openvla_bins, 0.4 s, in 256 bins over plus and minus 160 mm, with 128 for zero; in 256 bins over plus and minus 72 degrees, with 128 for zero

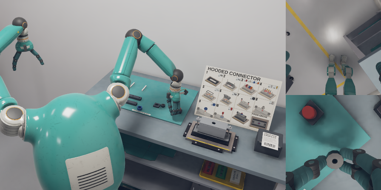R 169 94 1647, -4 84 55, 41 52 -75, 16, tips 0 -17 144, 12 17 146, -12 15 146. L -640 -168 1598, -4 84 55, 89 -22 40, 126, tips 0 75 145, 12 -74 147, -12 -74 147. Base. Camera 1031, 4 -84 -55

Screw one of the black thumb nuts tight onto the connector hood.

147 110 98 128 128 128 4 128 128 128 128 128 128 128 128 128 128 128 128 128 128 128 255 128 128 128 128 128 128 128 128 128 128 128 128
